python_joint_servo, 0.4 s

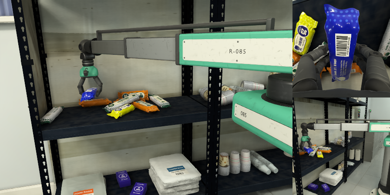R joints 61 251 245 0 -90 -50, 527 -851 116, 0 0 -100, 98 -18 0, 53, tips 18 -34 147, 18 35 147, -18 35 147, -18 -35 147. Torso joints 632. Camera 517 459 412, -21 -95 -25, -97 23 -4
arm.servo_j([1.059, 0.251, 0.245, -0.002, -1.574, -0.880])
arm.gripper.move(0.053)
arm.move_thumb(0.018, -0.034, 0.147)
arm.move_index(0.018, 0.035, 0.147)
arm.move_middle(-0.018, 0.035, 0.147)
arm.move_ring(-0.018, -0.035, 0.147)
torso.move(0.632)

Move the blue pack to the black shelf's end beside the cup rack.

arm.servo_j([1.093, 0.243, 0.237, -0.003, -1.574, -0.927])
arm.gripper.move(0.038)
arm.move_thumb(0.018, -0.031, 0.147)
arm.move_index(0.018, 0.031, 0.147)
arm.move_middle(-0.018, 0.031, 0.147)
arm.move_ring(-0.018, -0.031, 0.147)
